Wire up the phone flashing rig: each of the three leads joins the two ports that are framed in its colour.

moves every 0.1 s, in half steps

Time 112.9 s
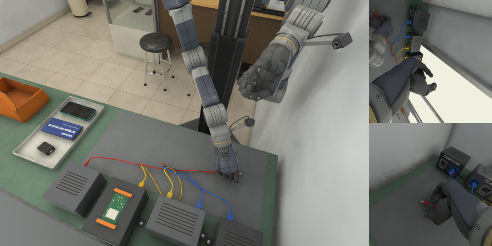C551 R551672331538593501501501400006t518532606i518562608m507543574r490540566l478540559e513624433 L533566329422472444503409542008t515470624i516436625m506456574r490459566l479460559e585627394

R499510502
R500522500497502500500
R500524500
R499520502
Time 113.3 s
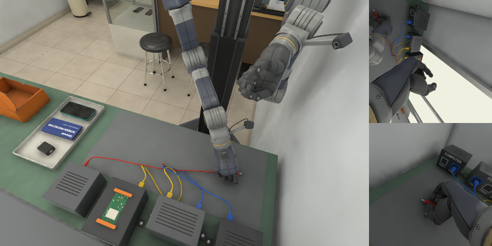C551 R551676331537593500500500400006t518532606i518562608m507543574r490540566l478540559e513624433 L533566329422472444503409542008t515470624i516436625m506456574r490459566l479460559e585627394

R499510502
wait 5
R499498502
hold
R499498502
hold
R499498502
hold
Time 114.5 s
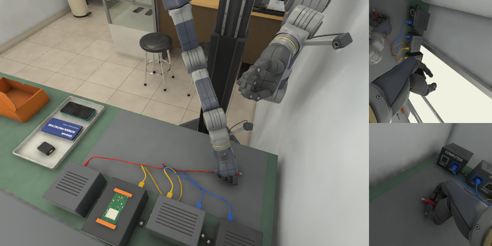C551 R551678331537593499500499400006t518532606i518562608m507543574r490540566l478540559e513624433 L533566329422472444503409542008t515470624i516436625m506456574r490459566l479460559e585627394

R499500502
R499502502
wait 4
R500500503
Rt499501501
Ri500501500
hold
